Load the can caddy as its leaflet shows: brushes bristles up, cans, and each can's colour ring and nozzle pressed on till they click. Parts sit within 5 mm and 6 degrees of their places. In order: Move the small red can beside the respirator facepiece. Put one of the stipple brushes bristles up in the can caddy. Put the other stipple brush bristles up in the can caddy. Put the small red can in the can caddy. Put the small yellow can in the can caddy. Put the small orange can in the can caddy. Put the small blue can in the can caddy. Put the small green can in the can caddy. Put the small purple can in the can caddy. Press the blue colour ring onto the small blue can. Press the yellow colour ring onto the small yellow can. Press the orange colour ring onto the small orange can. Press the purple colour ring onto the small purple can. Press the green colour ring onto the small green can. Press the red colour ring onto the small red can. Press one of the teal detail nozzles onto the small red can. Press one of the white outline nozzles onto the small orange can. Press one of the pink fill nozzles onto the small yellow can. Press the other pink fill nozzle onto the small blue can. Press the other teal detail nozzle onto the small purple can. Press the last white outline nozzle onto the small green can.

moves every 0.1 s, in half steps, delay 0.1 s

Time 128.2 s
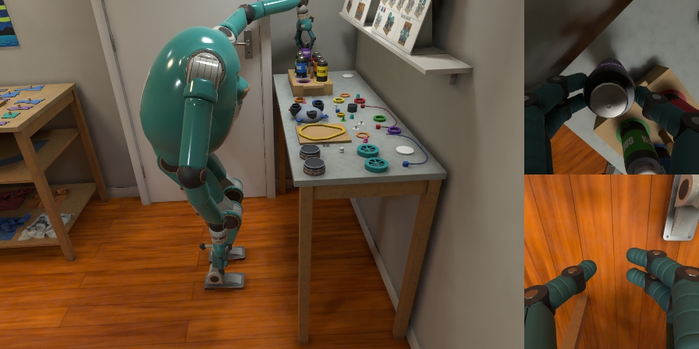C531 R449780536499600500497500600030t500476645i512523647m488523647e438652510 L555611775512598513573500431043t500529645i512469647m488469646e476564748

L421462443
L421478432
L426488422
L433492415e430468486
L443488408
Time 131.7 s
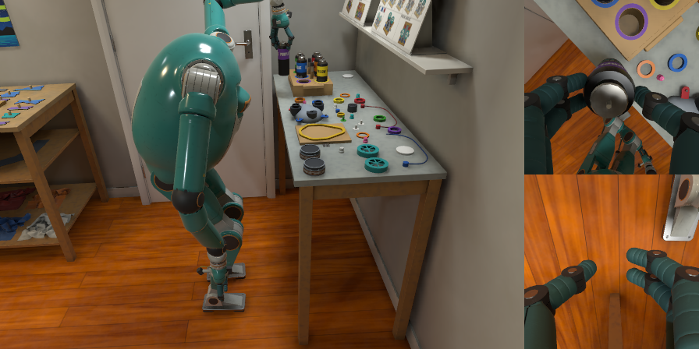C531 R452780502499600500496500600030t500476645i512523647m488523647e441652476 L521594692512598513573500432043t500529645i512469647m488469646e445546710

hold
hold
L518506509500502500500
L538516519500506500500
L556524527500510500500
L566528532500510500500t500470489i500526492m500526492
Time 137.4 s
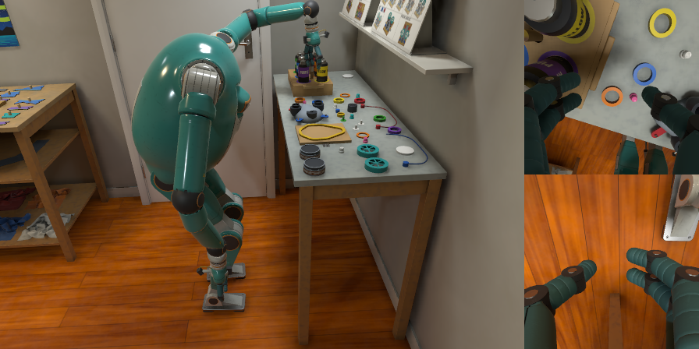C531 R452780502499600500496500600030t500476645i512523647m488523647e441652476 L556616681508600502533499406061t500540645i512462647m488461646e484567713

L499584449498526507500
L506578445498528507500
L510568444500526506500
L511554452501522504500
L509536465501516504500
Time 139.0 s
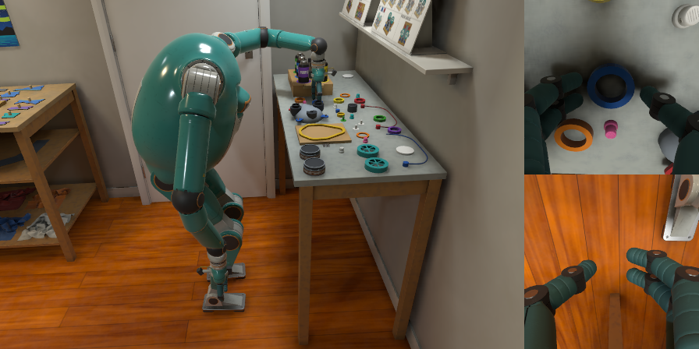C531 R452780502499600500496500600030t500476645i512523647m488523647e441652476 L558649663500600500503500400055t500537645i512464647m488464646e498586707

Lt500495500i500505500m500505500
Lt500495500i500505500m500505500
Lt500495500i500505500m500505500
Lt500500501i500501500m500505500
Lt500499500m500501500
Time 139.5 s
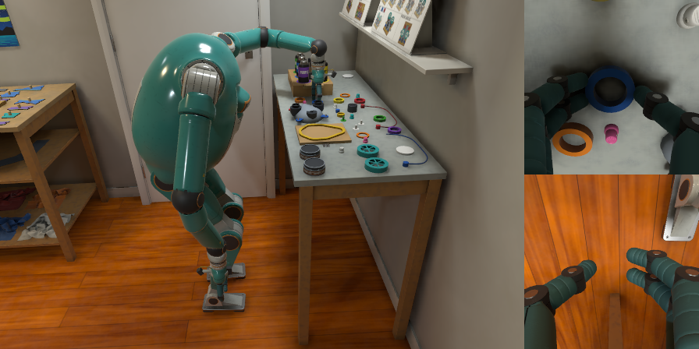C531 R452780502499600500496500600030t500476645i512523647m488523647e441652476 L558650663500600501503501400044t500530646i512469647m488470647e498585707

Lt500488497i500510498m500508498
Lt500476492i500519495m500517496
Lt500469487i500525492m500524493
hold
L499500498t500470488i500526492m500525493
L500488500m500525492
L501472502
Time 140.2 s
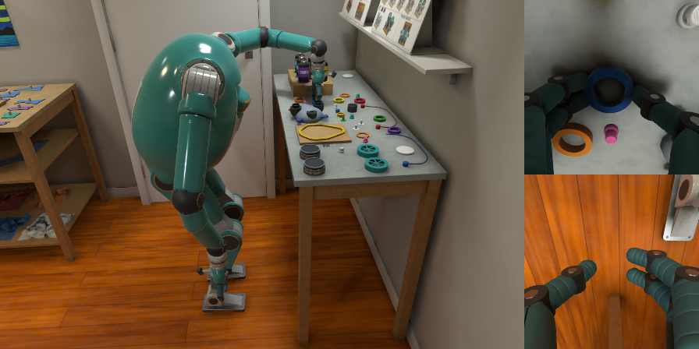C531 R452780502499600500496500600030t500476645i512523647m488523647e441652476 L558650663500600500503500400039t500527645i512470646m488470646e498585707

L499450509499504498500
L498434520500508500500
L497420535500510500500
L495412548500510500500
L495410559501510502500
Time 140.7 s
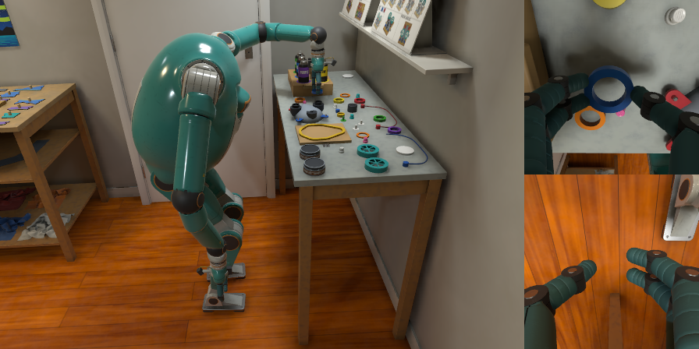C531 R452780502500600500496500600030t500476645i512523647m488523647e441652476 L558635667501600500498500400039t500527645i512470646m488471646e495579709

L493414566501512502500
L491422571501512502500
L488426576503512501500
L486432581502514499500
L481442587500516500500
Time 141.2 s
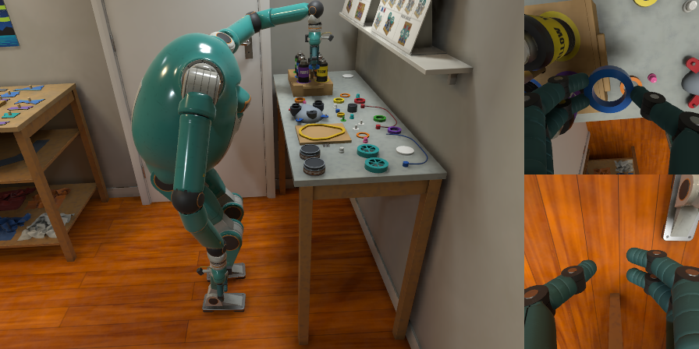C531 R452780502499600500496500600030t500476645i512523647m488523647e441652476 L556612686500600501487501401039t500527645i512470646m488471646e487569712

L476460595501516502500
L473476598500516500500
L470498597500516500500
L469516593502516499500
L473526575502514499500
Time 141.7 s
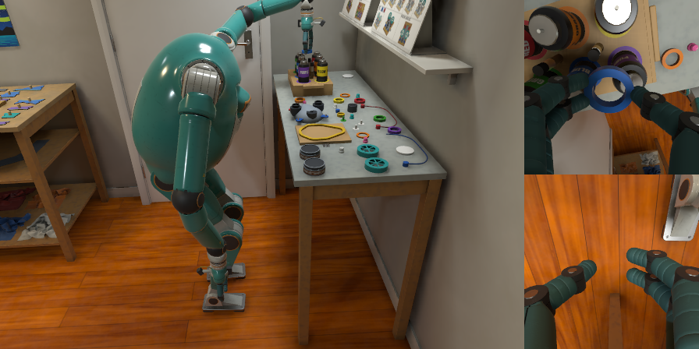C531 R452780502500600500496500600030t500476645i512523647m488523647e441652476 L549603712500600499472499404039t500527645i512470646m488471646e477563714

L482524551500510500500
L491516524
hold
L500500500
hold
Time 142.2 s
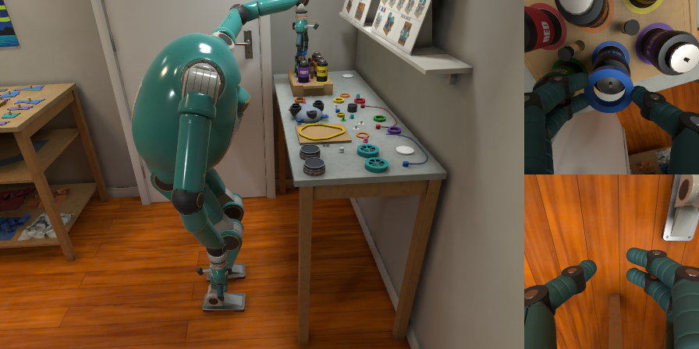C531 R452780502499600500496500600030t500476645i512523647m488523647e441652476 L545608724500600499465499406039t500527645i512470646m488471646e471561715

L500502500502500499500
L501510497
L501518496504500499500
L501520497
L500516500
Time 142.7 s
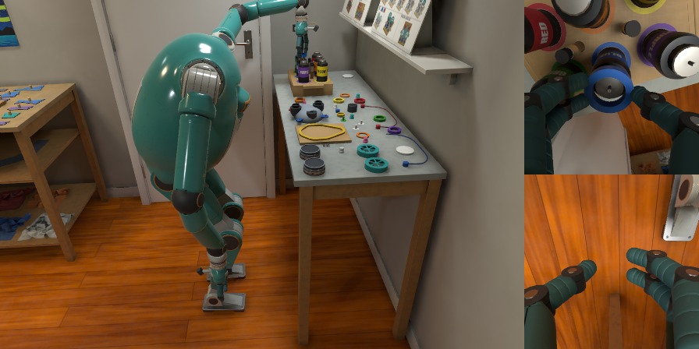C531 R452780502499600500496500600030t500476645i512523647m488523647e441652476 L545610723501600502465502406039t500527645i512470646m488471646e471561715

L500510500499500498500
hold
hold
hold
L502506499
L500512500
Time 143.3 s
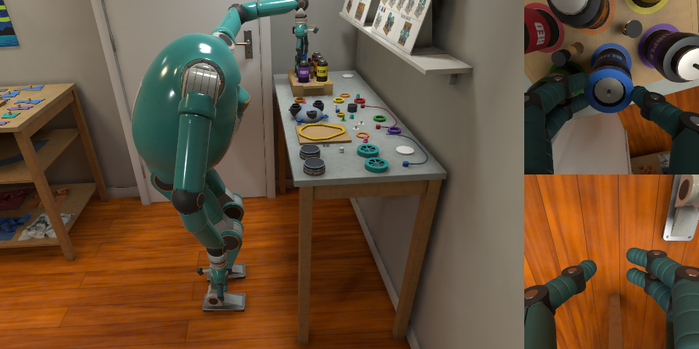C531 R452780502499600500496500600030t500476645i512523647m488523647e441652476 L545612723501600501465502406039t500527645i512470646m488471646e470561715

L500516500
L500514500
L500520500
L500524500
L500524500
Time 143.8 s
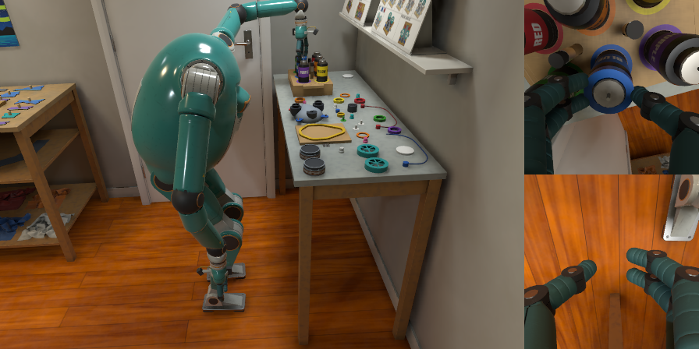C531 R452780502500600500496500600030t500476645i512523647m488523647e441652476 L545614723502600502465502406039t500527645i512470646m488471646e469561715

hold
L500514500
L500504500
L501496502
L500490500
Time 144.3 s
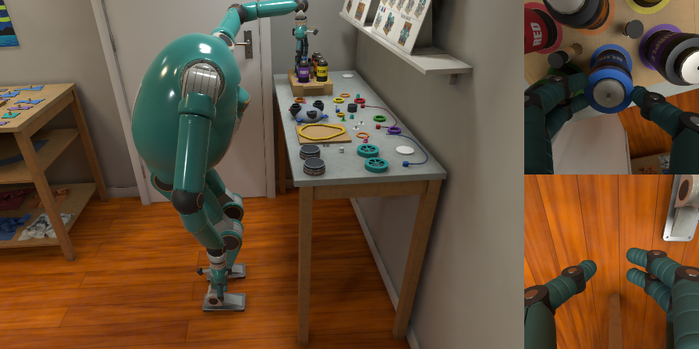C531 R452780502499600500496500600030t500476645i512523647m488523647e441652476 L545614723502600501465502406039t500527645i512470646m488471646e469561715

hold
L500494500
hold
hold
hold
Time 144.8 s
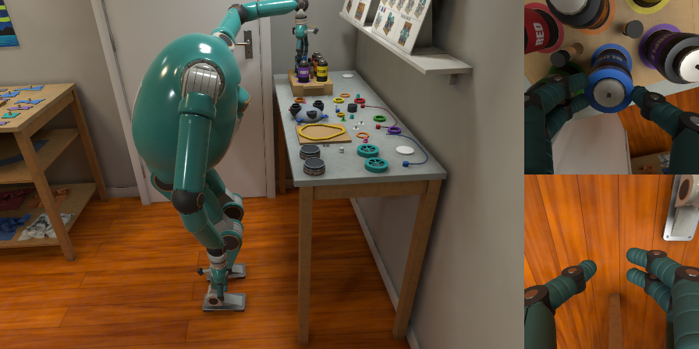C531 R452780502499600500496500600030t500476645i512523647m488523647e441652476 L545613723502600501465502406039t500527645i512470646m488471646e470561715

L499502498
L500504500t500477492i500519495m500518495
L500504500t500492498i500507499m500506499
Lt500501500i500499500m500499500
Lt500502500i500498500m500498500
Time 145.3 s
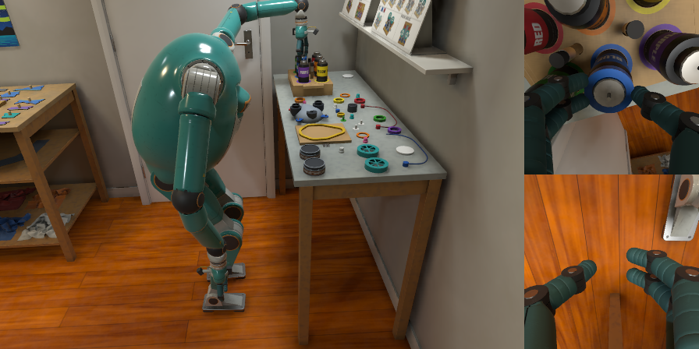C531 R452780502499600500496500600030t500476645i512523647m488523647e441652476 L545614723502600501465502406041t500528645i512470647m488470646e470561715

Lt500503500i500497500m500497500
Lt500503500i500496500m500496500
Lt500507500i500494500m500494500
hold
Li500498500m500498500
Lt500502500
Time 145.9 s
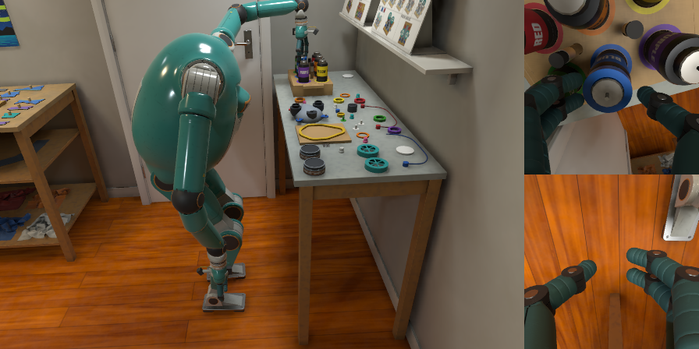C531 R452780502499600500496500600030t500476645i512523647m488523647e441652476 L545614723502600501465502406055t500536645i512463647m488463646e470561715

hold
hold
L500480500
L500462500t500503500i500498500m500498500
L505456496500504500500
L513460489502510499500i500499500
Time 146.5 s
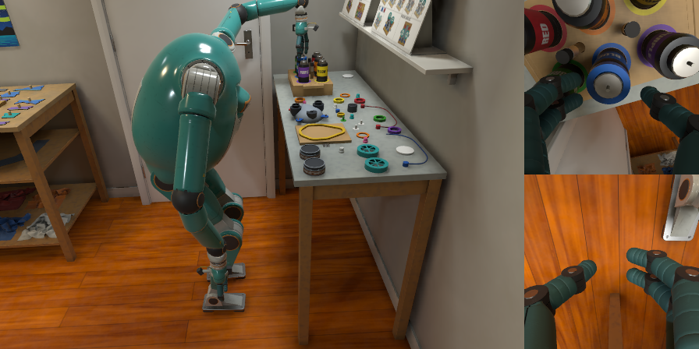C531 R452780502500600500496500600030t500476645i512523647m488523647e441652476 L545608723502600502464502407059t500539645i512462647m488462646e470561715

L534476471504516501500e536512494
L556492453504520501500e557516489
L571502444504522499500e571526484
L575512440502522499500
L576522438503520501500
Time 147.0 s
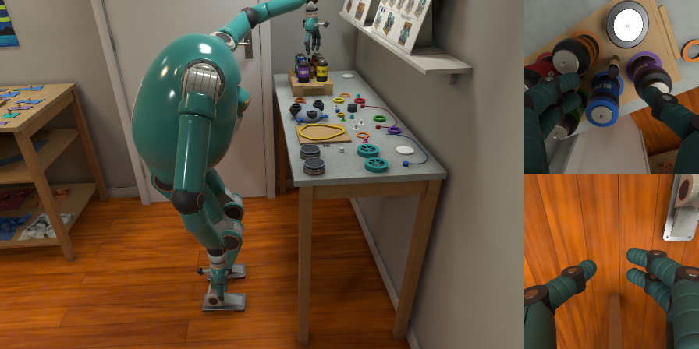C531 R452780502499600500496500600030t500476645i512523647m488523647e441652476 L559604712503600504448505414061t500540645i512461647m488461646e483565713

L574530438503520501500
L568542438500522500500
L559552437500524500500
L547560435500522500500
L537566434498522501500
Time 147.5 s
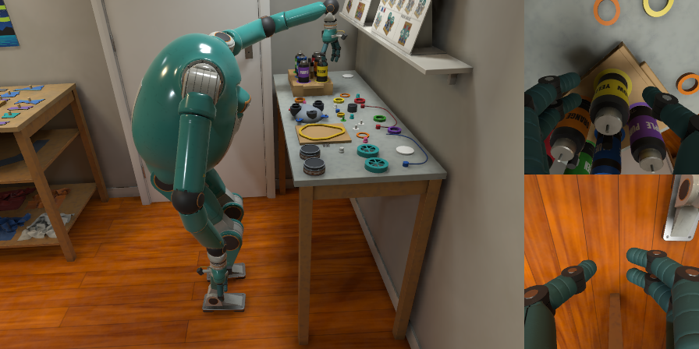C531 R452780502499600500496500600030t500476645i512523647m488523647e441652476 L577615695502600504432505427062t500540645i512461647m488461646e502574704

L526570434496522501500
L516570431496520501500
L511568428496518501500e519528483
L509562429498518501500
L507546440498516501500
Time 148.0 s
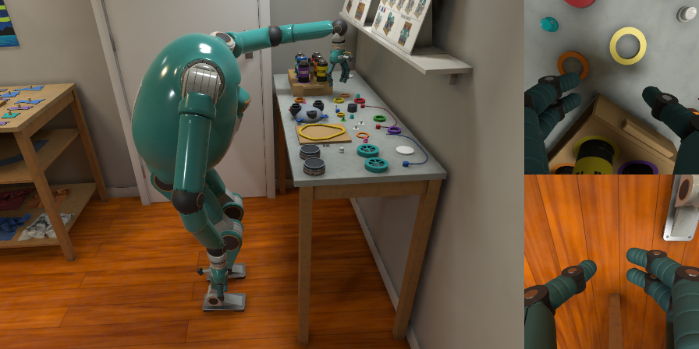C531 R452780502499600500496500600030t500476645i512523647m488523647e441652476 L582634675501600501419501441062t500540645i512461647m488461646e510583698

L506532456499510503500
L505516477499506503500
L502504493498502501500
hold
hold
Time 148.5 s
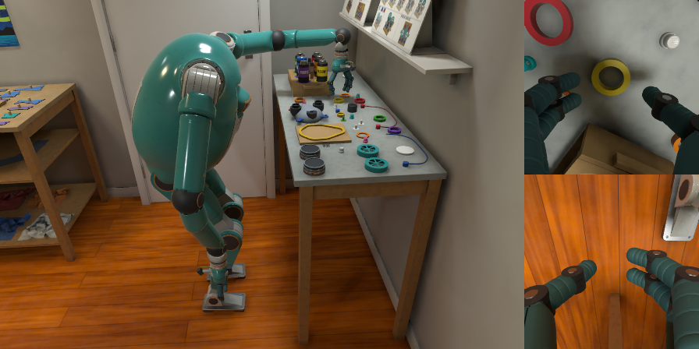C531 R452780502499600500496500600030t500476645i512523647m488523647e441652476 L583640667500600500415500447062t500540645i512461647m488461646e514587694

L499522503
L499542503
L500540500
L499526498t500496500i500504500m500504500
L499522498t500495500i500505500m500505500
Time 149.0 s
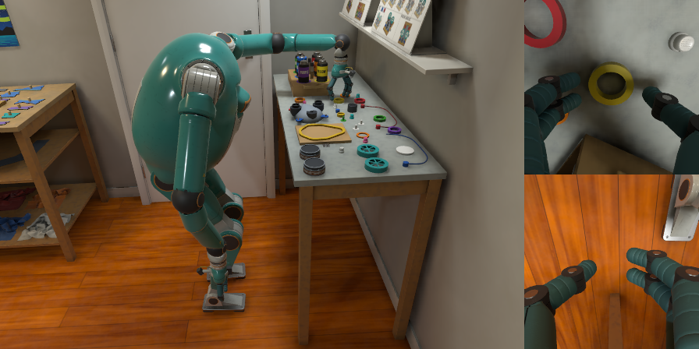C531 R452780502499600500496500600030t500476645i512523647m488523647e441652476 L583647667500600500415500447061t500540645i512461647m488461646e513590694

L500518500t500495500i500505500m500505500
L500510500t500495500i500505500m500505500
Lt500496500i500505500m500505500
Lt500496500i500505500m500505500
Lt500496500i500505500m500505500
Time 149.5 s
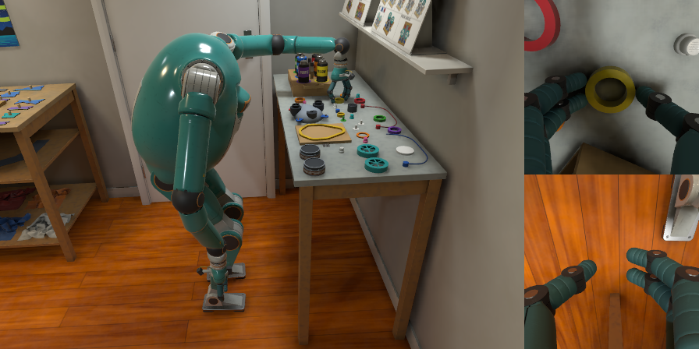C531 R452780502499600500496500600030t500476645i512523647m488523647e441652476 L583650667500600500415500447047t500533645i512468647m488469646e513592694

Lt500496500i500505500m500505500
Lt500500501i500501500m500500501
Lt500489497i500509498m500508498
Lt500477492i500518495m500517495
Lt500469487i500524492m500524492
L500502500t500471488
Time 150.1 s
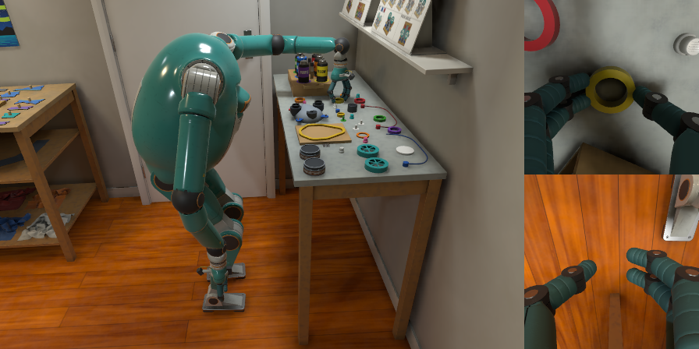C531 R452780502499600500496500600030t500476645i512523647m488523647e441652476 L583650667500600500415500447040t500529645i512471646m488472646e513592694

Lt500470488i500525492m500525492
Lt500471489
L500494500
L501482502
L500462506
L498442513
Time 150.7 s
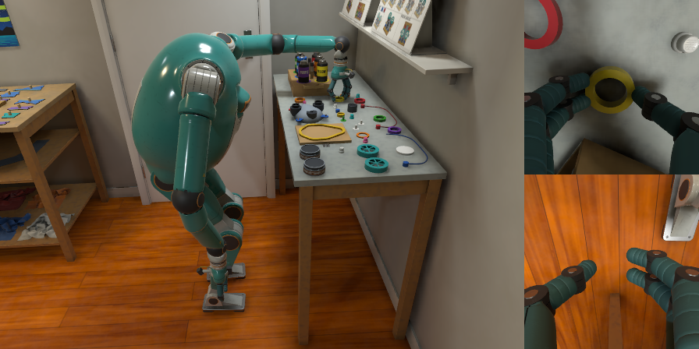C531 R452780502499600500496500600030t500476645i512523647m488523647e441652476 L583648668500600500415500447040t500528644i512471646m488472646e513591694

L492424526
L485416541e482454521
L480412553e478450522
L476414559
L475414562
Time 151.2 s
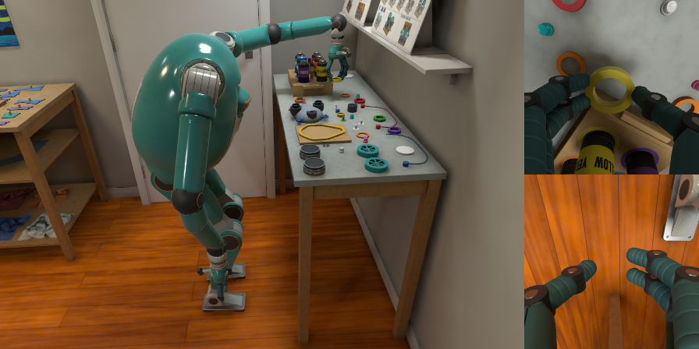C531 R452780502500600500496500600030t500476645i512523647m488523647e441652476 L579626678500600500415500447040t500528644i512471646m488472646e509581698

L475420562503500501500
L470426567
L465440576
L464466572
L470500555
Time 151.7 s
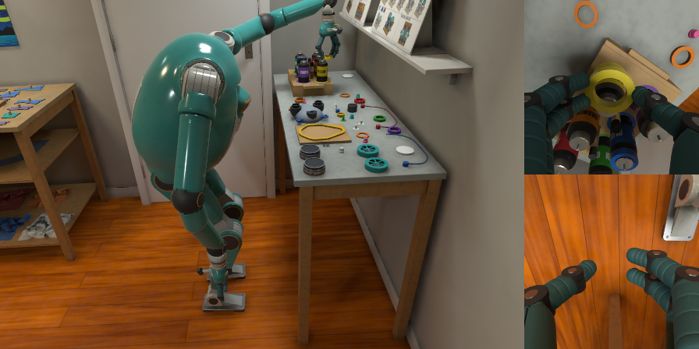C531 R452780502500600500496500600030t500476645i512523647m488523647e441652476 L571606697500600500415500447040t500528644i512471646m488472646e501571704

L482514534500500500500
L492508513
hold
hold
hold
L502508499501500497500
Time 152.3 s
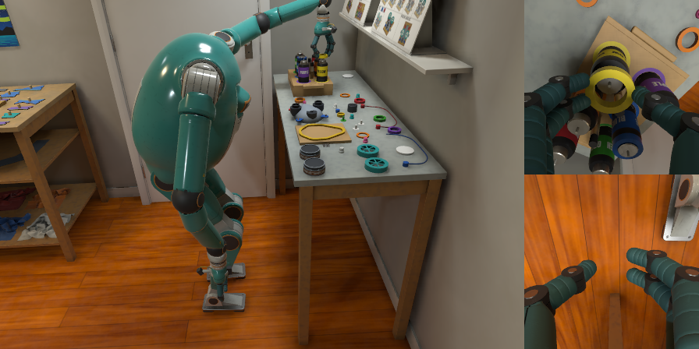C531 R452780502499600500496500600030t500476645i512523647m488523647e441652476 L568607704500600500415500447040t500528644i512471646m488472646e496570707

L501514497503500497500
L500516500
L500514500
L500514500
L500512500
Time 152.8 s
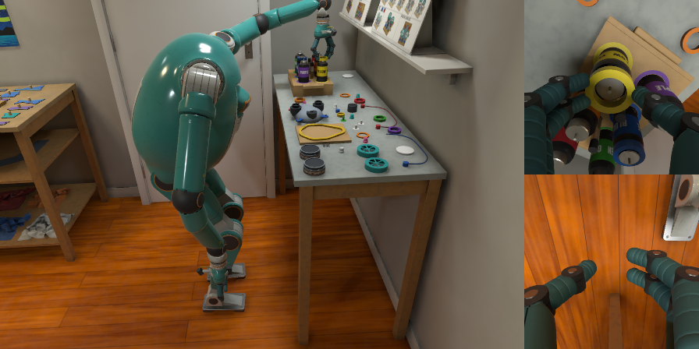C531 R452780502499600500496500600030t500476645i512523647m488523647e441652476 L568611703502600502415502447040t500528644i512471646m488472646e495571708

hold
L500502500
hold
hold
L500506500
L500512500
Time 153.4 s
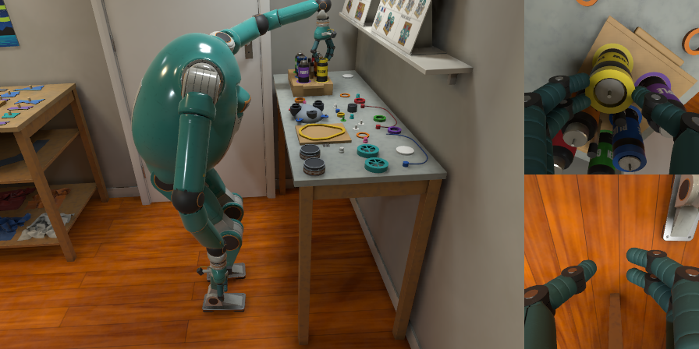C531 R452780502499600500496500600030t500476645i512523647m488523647e441652476 L568612703502600502415502447040t500528644i512471646m488472646e495572708

L500516500
L500516500
L500520500
L500524500500500500500
L500524500
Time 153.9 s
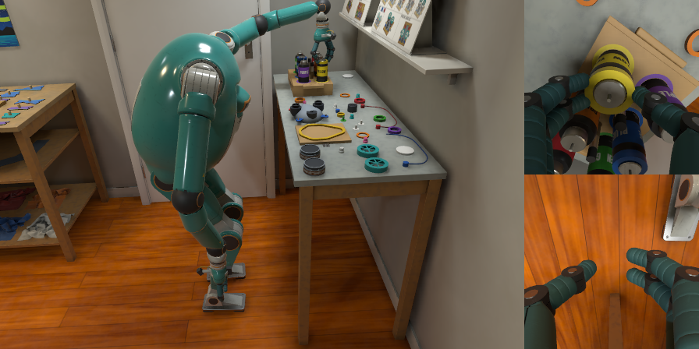C531 R452780502500600500496500600030t500476645i512523647m488523647e441652477 L568614703503600502415503447039t500528644i512471646m488472646e494572709

hold
L502514499
L502504499
L500498500
L500492500
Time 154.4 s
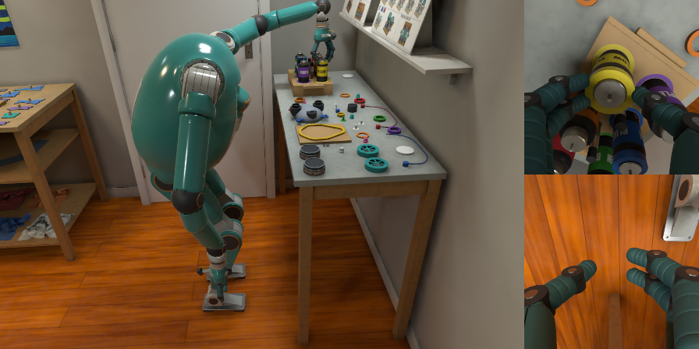C531 R452780502499600500496500600030t500476645i512523647m488523647e441652477 L568614703502600502415503447039t500528644i512471646m488472646e494573709

L500490500
hold
hold
hold
L500502500
L500506500t500477492i500519495m500518495
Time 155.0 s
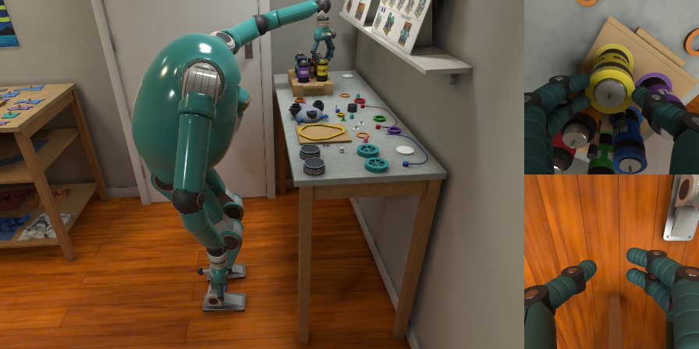C531 R452780502500600500496500600030t500476645i512523647m488523647e441652476 L568613703502600502415503447040t500528644i512471646m488472646e494572709

Lt500492498i500506499m500506499
Lt500501500i500499500m500499500
Lt500502500i500498500m500498500
Lt500503500i500497500m500497500
Lt500503500i500497500m500496500
Lt500506501i500494500m500493500
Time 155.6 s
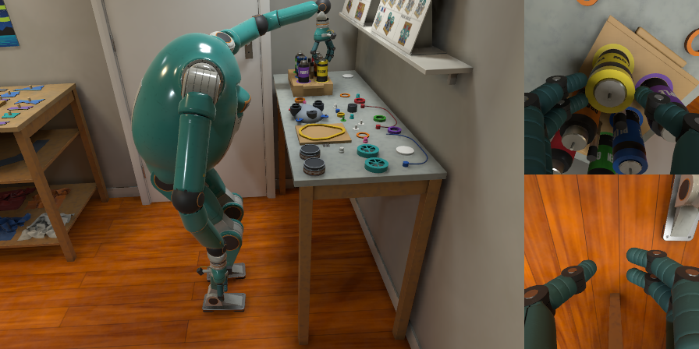C531 R452780502499600500496500600030t500476645i512523647m488523647e441652476 L568614703502600502415503447046t500532644i512468647m488468647e494572709

Li500496500m500495500
hold
L500502500t500502500
hold
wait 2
L500482500e501484497
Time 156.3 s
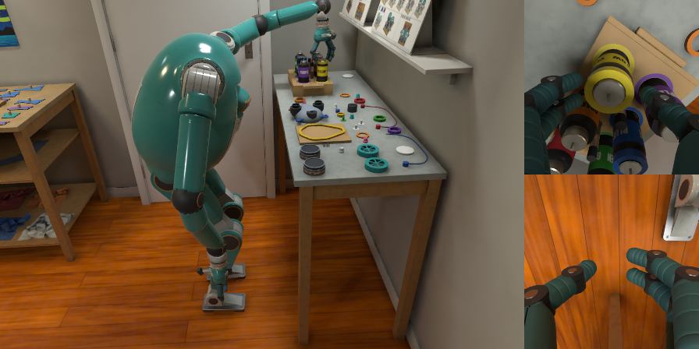C531 R452780502499600500496500600030t500476645i512523647m488523647e441652476 L568614703502600502415503447057t500538645i512464647m488463647e494572709

L499462498500502500500t500502500i500497500m500498500e507482495
L498454494500506500500e504486494
L497464484500510500500i500498500
L490478459502516499500
L480510435503522501500
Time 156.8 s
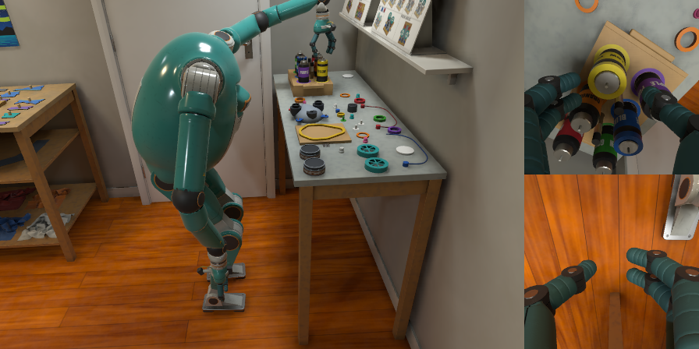C531 R452780502500600500496500600030t500476645i512523647m488523647e441652477 L567605701503600502412503452061t500540645i512461647m488462647e495569708

L470524426500526500500
L459540425498526501500
L451558439499526503500
L446568453499524503500
L444576466497522503500
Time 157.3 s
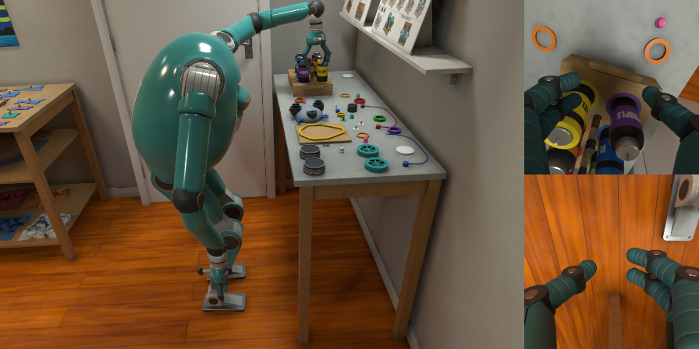C531 R452780502499600500496500600030t500476645i512523647m488523647e441652477 L557615682502600502403503475061t500540645i512461647m488461647e489570711

L444578473497520503500
L445578475499520503500e462490511
L448574478499518503500
L458560483499514503500
L471542489498510501500
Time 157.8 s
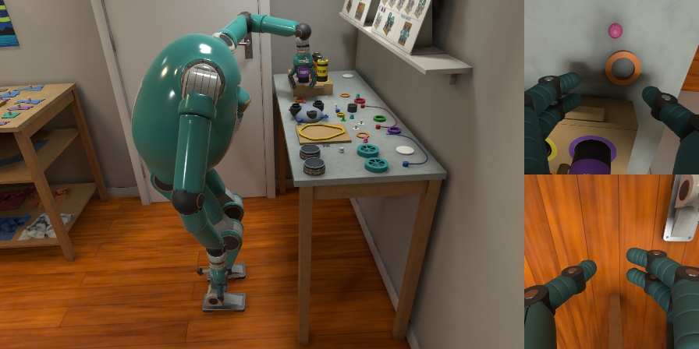C531 R452780502499600500496500600030t500476645i512523647m488523647e441652476 L541636675500600501400500493061t500540645i512461647m488461647e479570715

L485524494498506501500
hold
hold
L500520500
L500540500
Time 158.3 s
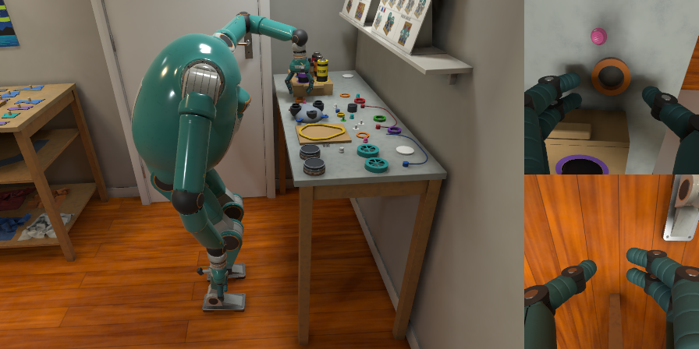C531 R452780502499600500496500600030t500476645i512523647m488523647e441652476 L539641674500600500400500497061t500540645i512461647m488461647e477570715

L500538500
L500526500t500496500i500504500m500504500
L500520500t500495500i500505500m500505500
L500518500t500495500i500505500m500505500
L500512500t500495500i500505500m500505500
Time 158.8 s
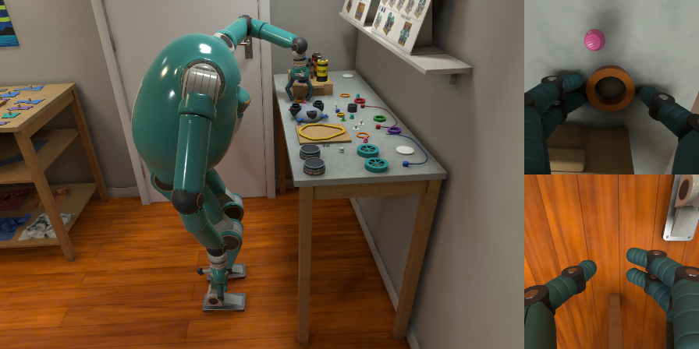C531 R452780502499600500496500600030t500476645i512523647m488523647e441652476 L538649674500600500400500497054t500536645i512465647m488465647e478573715

Lt500495500i500505500m500505500
Li500505500m500505500
Lt500495500i500505500m500505500
Lt500495500i500505500m500505500
Lt500498500i500505500m500501500
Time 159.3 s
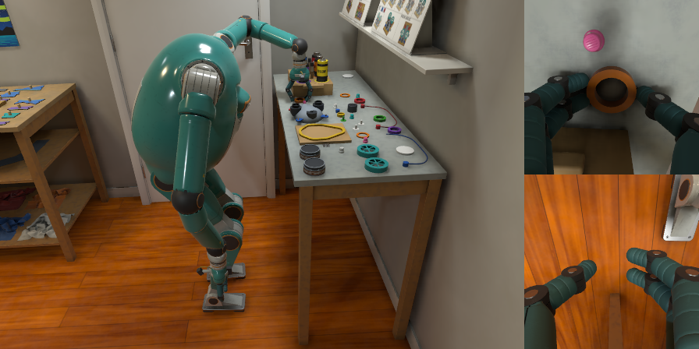C531 R452780502499600500496500600030t500476645i512523647m488523647e441652476 L538650674500600500400500497045t500533646i512470647m488471647e479574715

Lt500499500i500501500
Lt500487497i500508498m500509498
Lt500475492i500517495m500518495
Lt500467487i500524492m500524492
L501502502t500469488
L501490502i500525492m500525492
L501474502
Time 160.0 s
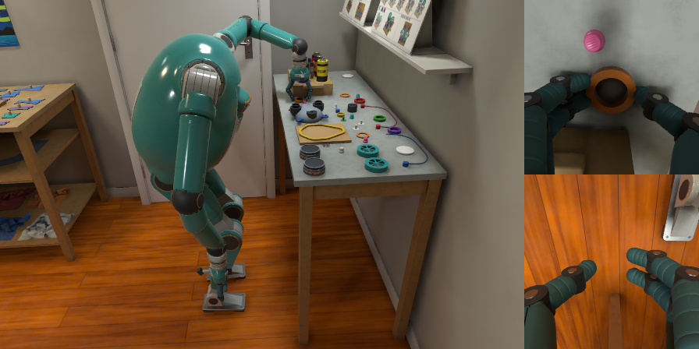C531 R452780502499600500496500600030t500476645i512523647m488523647e441652476 L539650674500600500400500497040t500530645i512472646m488472646e479574715

L505452502
L510434505
L519418512
L527408522
L533406533
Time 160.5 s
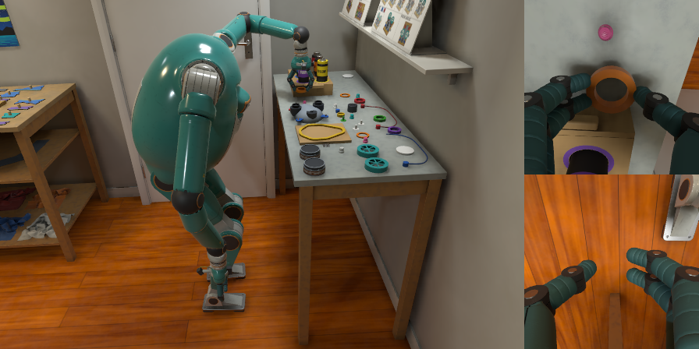C531 R452780502500600500496500600030t500476645i512523647m488523647e441652476 L541635676500600500400500497040t500530645i512472646m488473646e478569715

L534410543
L535418553
L539426563502500499500
L538438574
L539450582
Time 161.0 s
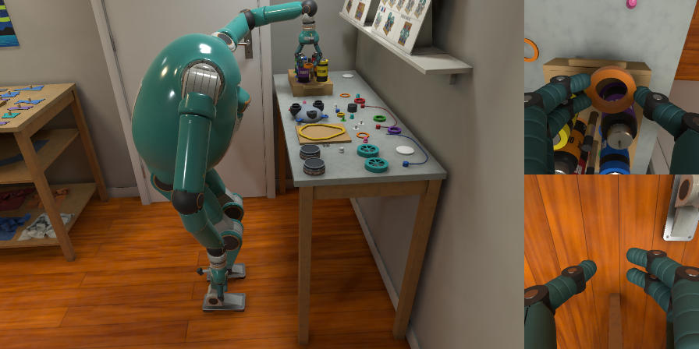C531 R452780502499600500496500600030t500476645i512523647m488523647e441652476 L551611689500600500400500497040t500530645i512472646m488473646e481567713

L540464590e531496487
L541480594
L542498596
L540516590
L533522571
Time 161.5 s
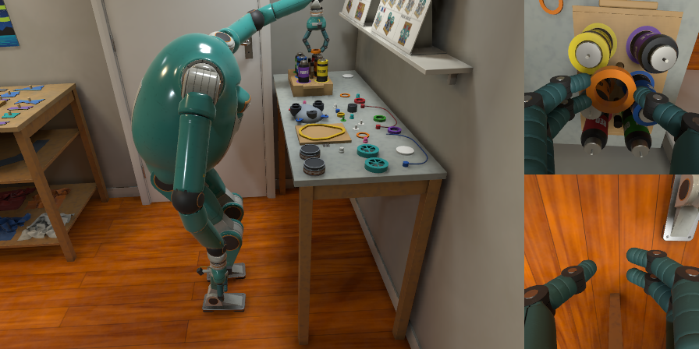C531 R452780502499600500496500600030t500476645i512523647m488523647e441652476 L562603713500600499400500497040t500530645i512472646m488473646e491568710

L523524549
L511516526
L505506509502500499500
hold
L500500500
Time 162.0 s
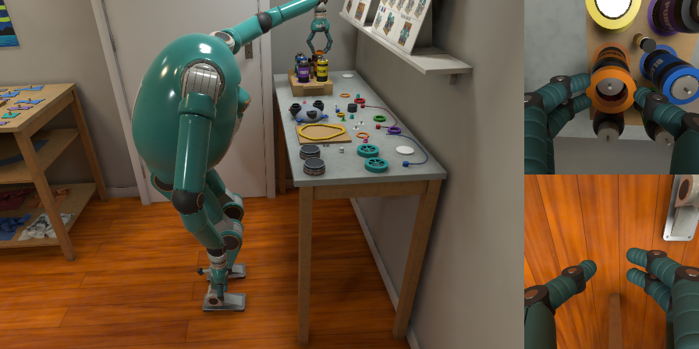C531 R452780502499600500496500600030t500476645i512523647m488523647e441652476 L567608725500600500400500497040t500530645i512472646m488473646e498570706

L500502500
L500510500501500497500
L502518499502500495500
L500520500
L500518500
